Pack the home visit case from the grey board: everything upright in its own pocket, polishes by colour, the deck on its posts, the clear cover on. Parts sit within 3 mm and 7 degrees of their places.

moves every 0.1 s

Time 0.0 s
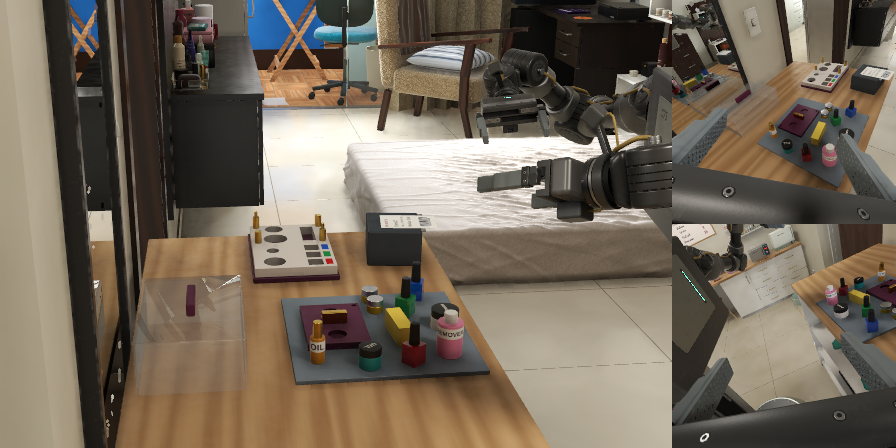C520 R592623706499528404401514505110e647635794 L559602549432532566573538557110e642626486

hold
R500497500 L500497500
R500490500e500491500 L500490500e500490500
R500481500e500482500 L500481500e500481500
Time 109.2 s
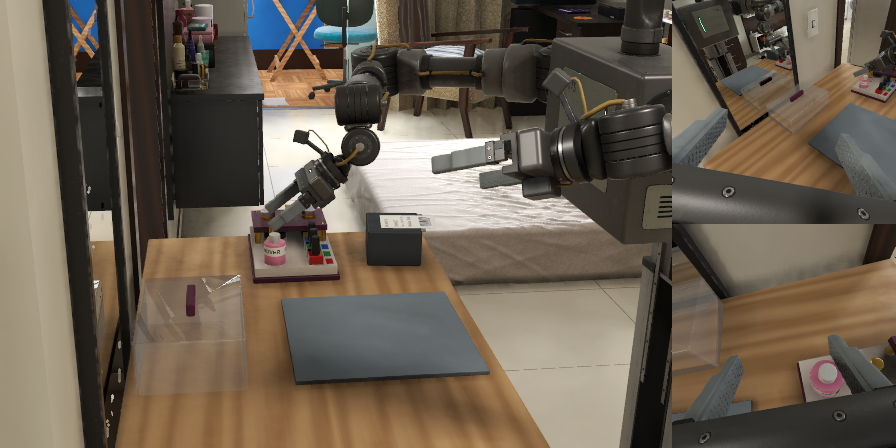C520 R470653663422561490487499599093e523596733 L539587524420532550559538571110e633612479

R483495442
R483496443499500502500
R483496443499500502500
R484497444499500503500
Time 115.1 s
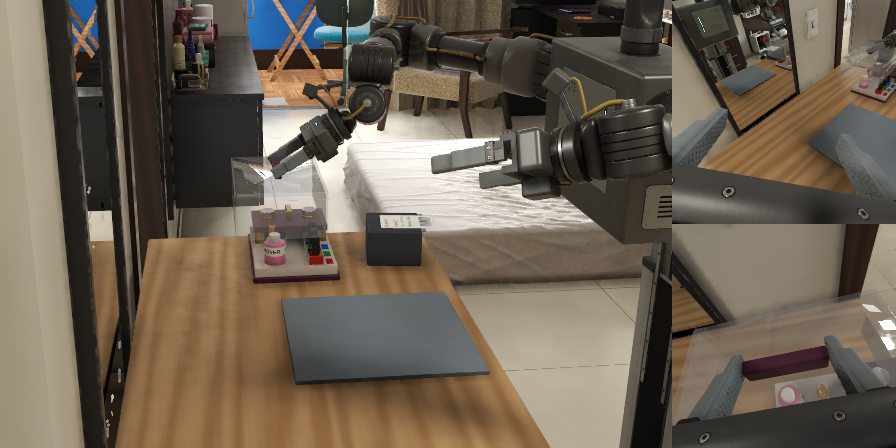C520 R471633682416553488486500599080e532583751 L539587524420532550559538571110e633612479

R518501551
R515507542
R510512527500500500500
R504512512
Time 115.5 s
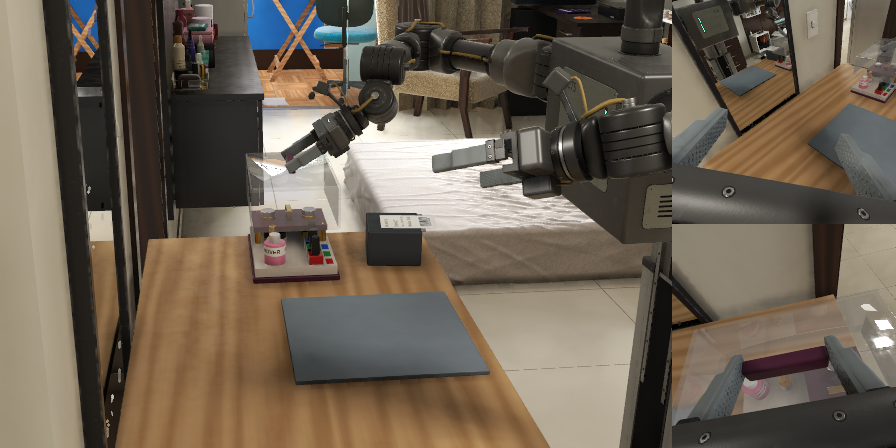C520 R477636699416553488486500599080e546589769 L539587524420532550559538571110e633612479

R501508502
hold
R501499499
hold
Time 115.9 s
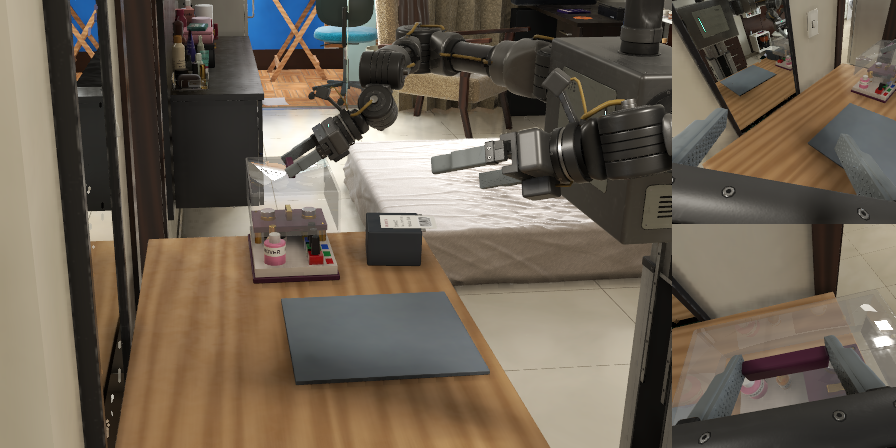C520 R477638699416553488486500599080e547590770 L539587524420532550559538571110e633612479

hold
hold
R501506500499500501500
R501514500
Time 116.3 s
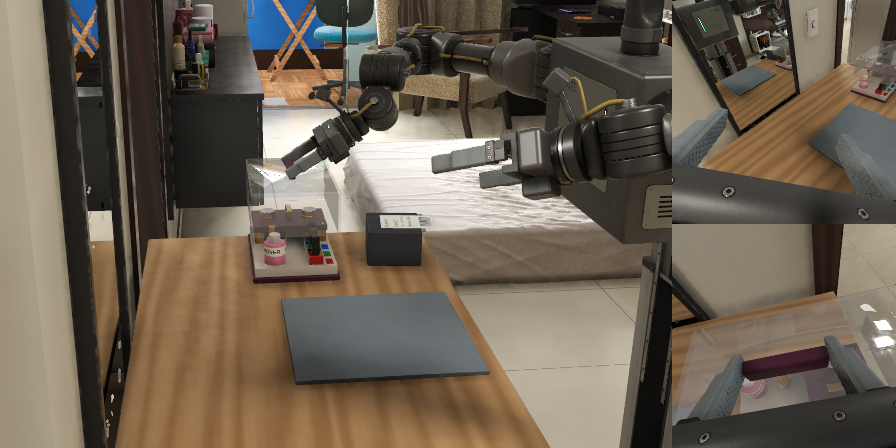C520 R477640699416553488486501599080e548591770 L539587524420532550559538571110e633612479

R501525501
R501530501
R501530501
R501524500
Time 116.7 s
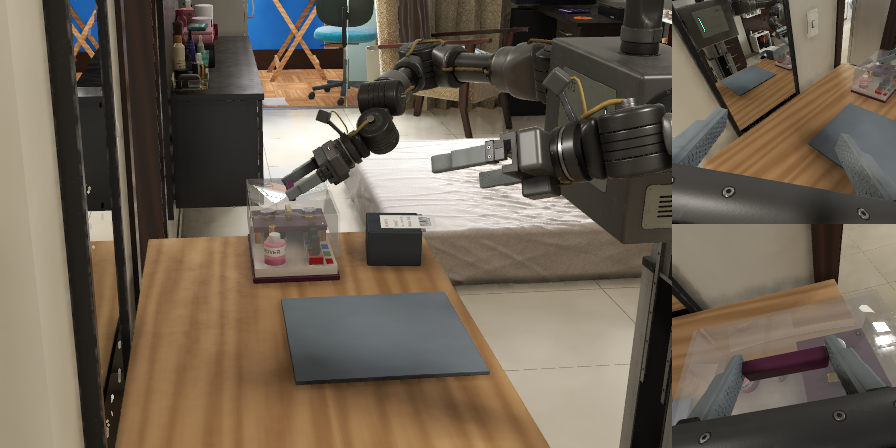C520 R477651700416553488486501599080e551600772 L539587524420532550559538571110e633612479

R501517500
R501512500
R501510500
R501510500
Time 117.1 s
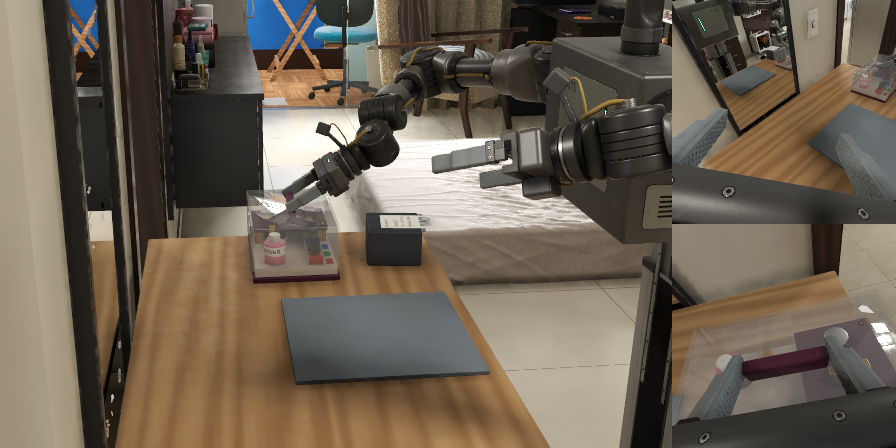C520 R477657700416553488486501599080e552604773 L539587524420532550559538571110e633612479

R501509500
R501507500
R501505500
R501505500
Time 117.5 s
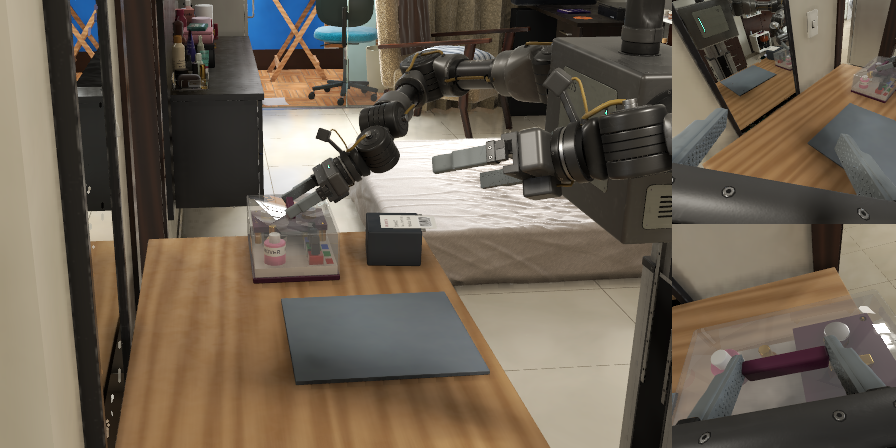C520 R477659700416553488486500599080e553606773 L539587524420532550559538571110e633612479

R501505500
hold
hold
hold
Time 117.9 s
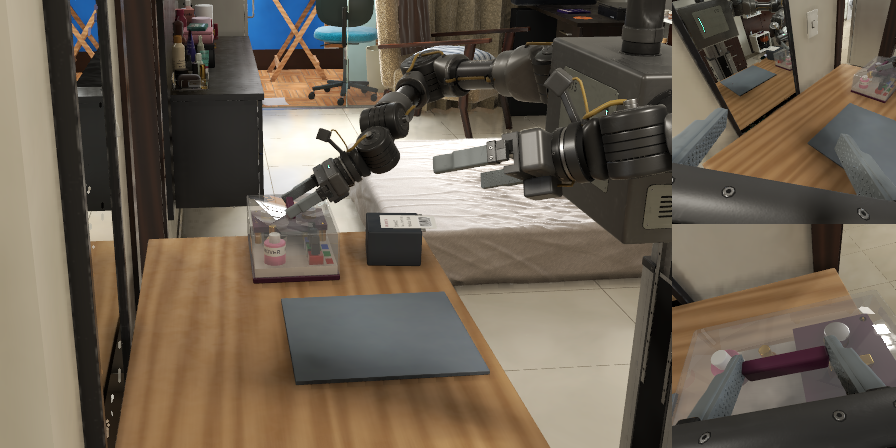C520 R477659700415552488486500599080e553606773 L539587524420532550559538571110e633612479

R501506500499499499510
R501506500499499499507
hold
hold
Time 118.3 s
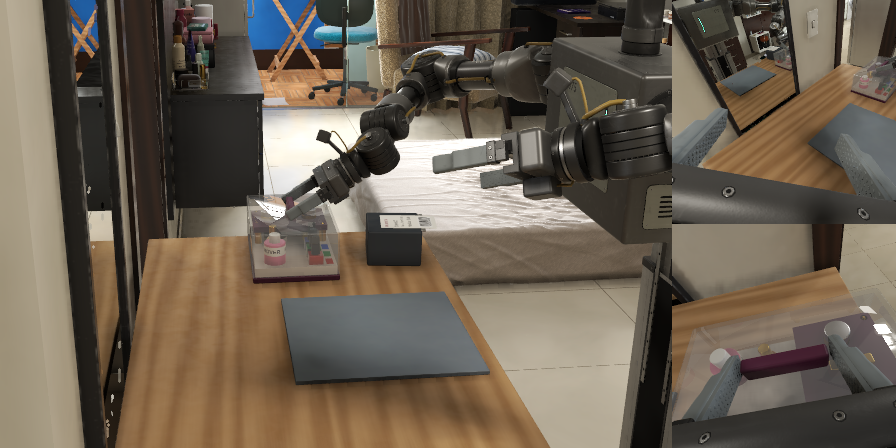C520 R477660700416552488486500599087e553607773 L539587524420532550559538571110e633612479

hold
hold
R501492500500500499513
R500479500
R500466500
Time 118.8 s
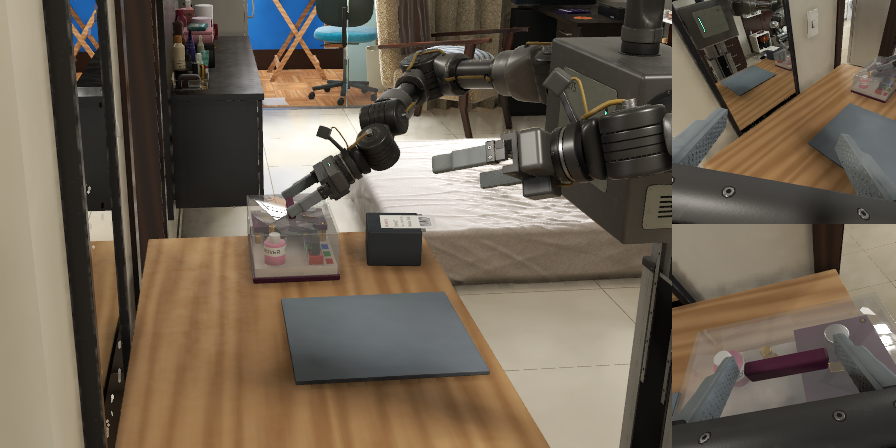C520 R477656699416552488486501599100e553605773 L539587524420532550559538571110e633612479

R501463500
R500464500
R500472500
R499480501
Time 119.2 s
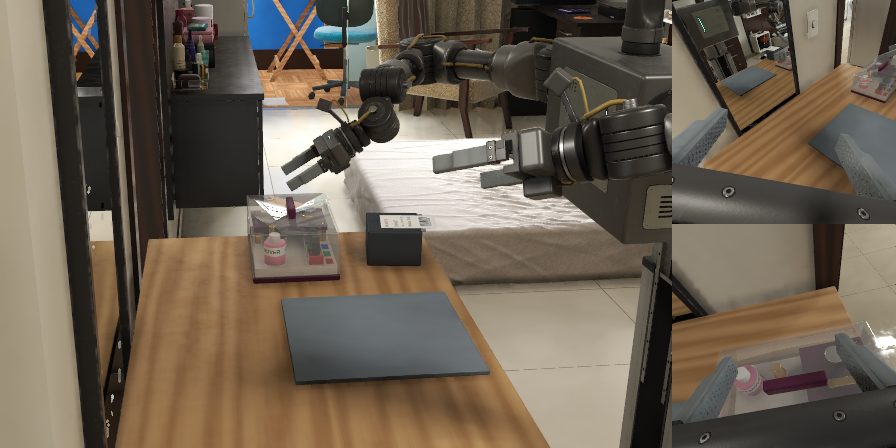C520 R477643699416552487486501599100e550596772 L539587524420532550559538571110e633612479

R500487501
hold
R500498500
hold
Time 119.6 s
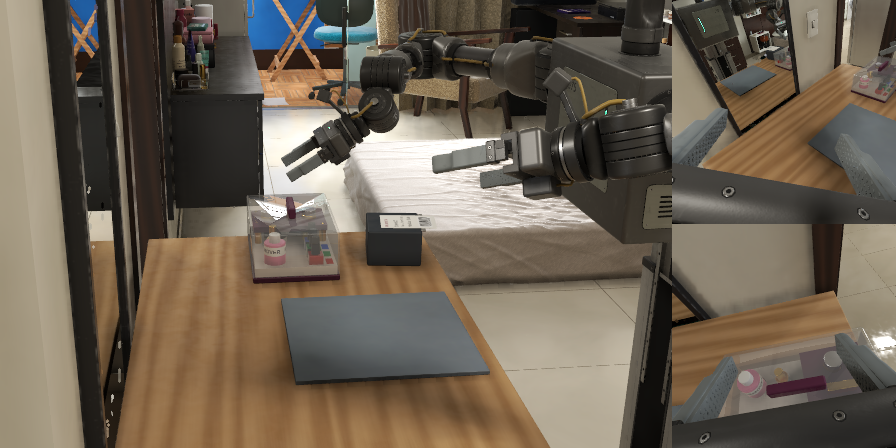C520 R477639700416553488486501599100e549594771 L539587524420532550559538571110e633612479

hold
hold
hold
hold
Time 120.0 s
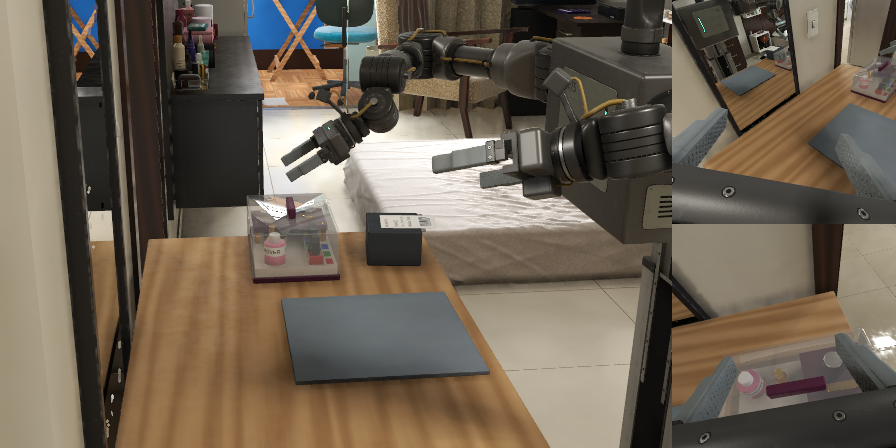C520 R477639700416553488486501599100e549594771 L539587524420532550559538571110e633612479

hold
hold
hold
hold
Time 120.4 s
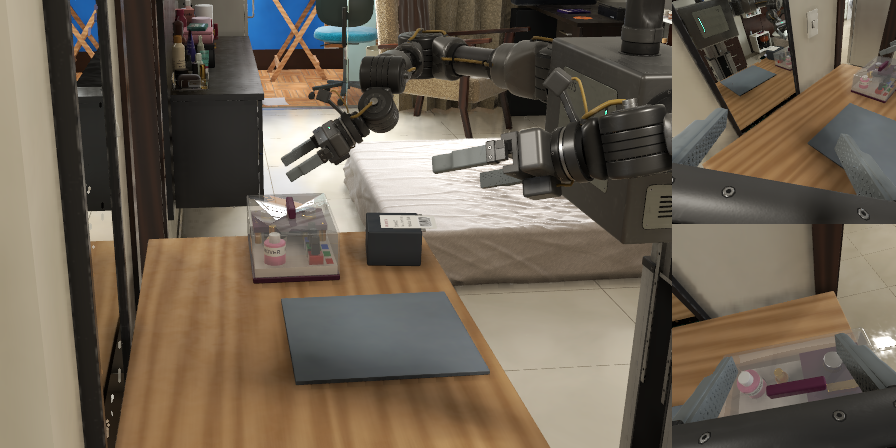C520 R477639700416553488486501599100e549594771 L539587524420532550559538571110e633612479

done
